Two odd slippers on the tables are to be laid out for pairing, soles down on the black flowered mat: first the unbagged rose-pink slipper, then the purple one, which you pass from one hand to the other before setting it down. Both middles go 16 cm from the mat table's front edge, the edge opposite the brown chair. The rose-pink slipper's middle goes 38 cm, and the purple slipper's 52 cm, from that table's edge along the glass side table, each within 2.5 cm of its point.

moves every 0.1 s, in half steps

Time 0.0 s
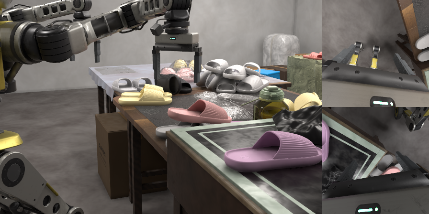C514 R514550518500600500411500545110e480505581 L429550628500600500589500455110e360509646

hold
R503496508500490500500
R505492523500474500500
R510488537502458502500
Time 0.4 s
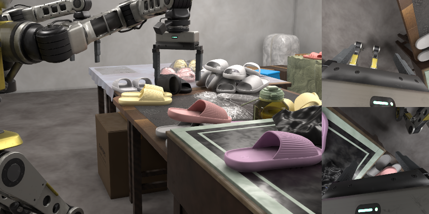C514 R515549522500600500406499533110e478504582 L429550628500600500589500455110e360509646

R511486546502448502500
R513484548502444502500
R512484550502442500500
R512484550502442500500
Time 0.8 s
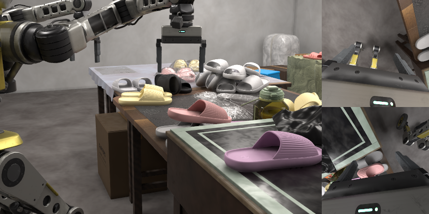C514 R518545532498600501401498490110e473501586 L429550628500600500589500455110e360509646

R513484548502442502500
R515484548504444502500
R514486550504444500500
R512486550504444500500
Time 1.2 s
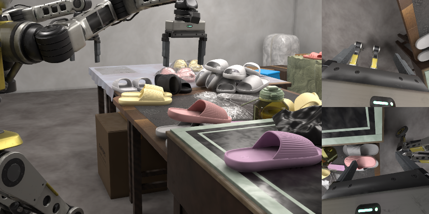C514 R520542542496600502411498454110e468498588 L429550628500600500589500455110e360509646

R512486550504444500500
R512486550504444500500
R512488550504442500500
R514488550504442500500
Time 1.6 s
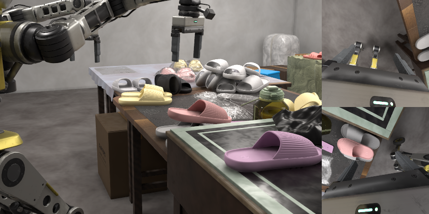C514 R524539554494600503444499417110e465495589 L429550628500600500589500455110e360509646

R514488550506444501500
R512490550506444501500
R512492550504444498500
R512494550504444498500
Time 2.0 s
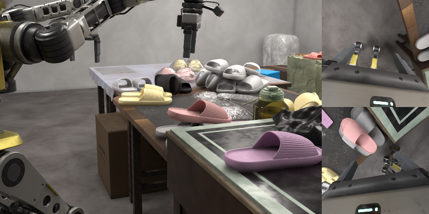C514 R526537565493600503484502401110e463493588 L429550628500600500589500455110e360509646

R513498548506444501500
R513502546506444501500
R513506546506444499500
R511506540506452499500
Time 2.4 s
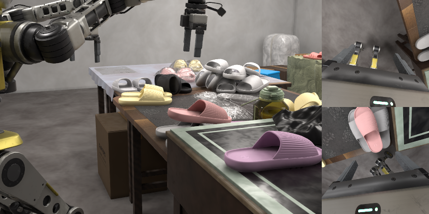C514 R529537574492600504522506403110e464492588 L429550628500600500589500455110e360509646

R508506531506462501500
R506504519504476500500
hold
R500500502500498498500
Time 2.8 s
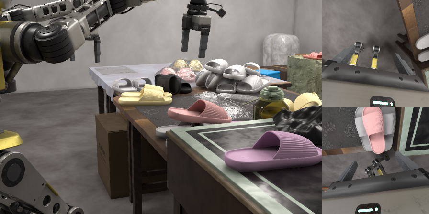C514 R530538579490599505541509409110e465492587 L429550628500600500589500455110e360509646

hold
hold
R500504500 L500504500
R500514500e500508496 L500514500e500514500
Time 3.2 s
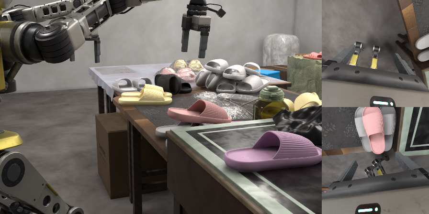C514 R530539579491599505541508409110e464492588 L429550628500600500589500455110e360509646

R500526500e500522496 L500526500e500526500
R500536500e500536498 L500536500e500538500
R500546500e502544500 L500546500e500544500
R500556500e502548502 L500556500e500552502
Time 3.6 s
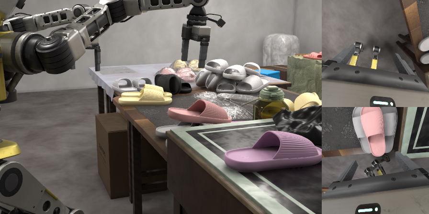C514 R530548579491599505541508409110e464499587 L429560628500600500589500455110e360517646

R500550500e502546502 L500550500e500548502
R500542500e500542500 L500542500e500540500
R500542500e500542500 L500542500e500540500
R500540500e500540498 L500540500e500540500
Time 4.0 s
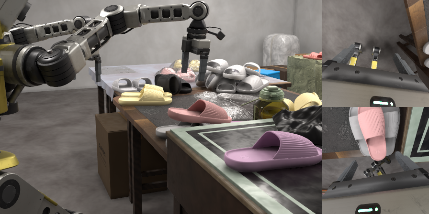C514 R530557579491599505541508409110e464509588 L429569628500600500589500455110e360527647

R500542500e500542498 L500540500e500542500
R500544500e502544500 L500542500e500544500
R500542500e502542500 L500542500e500542500
R500540500e500542500 L500542500e500542500
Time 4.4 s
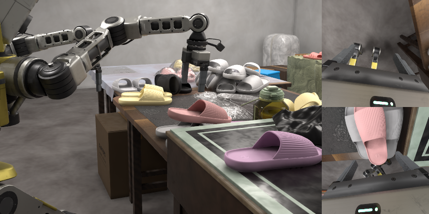C514 R530568579491599505541508409110e464519588 L429579628500600500589500455110e360537647

R500542500e500542500 L500542500e500544500
R500540500e500542500 L500540500e500542500
R500534500e500538498 L500534500e500536500
R500524500e500532496 L500524500e500528498
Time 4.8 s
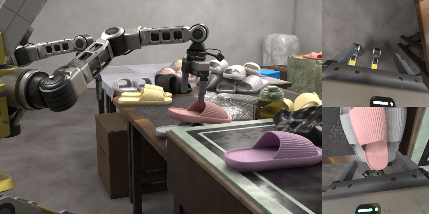C514 R530576579491599505541508409110e464528587 L429587628500600500589500455110e360546646

Le502516498
R500502500 L500502500
hold
hold
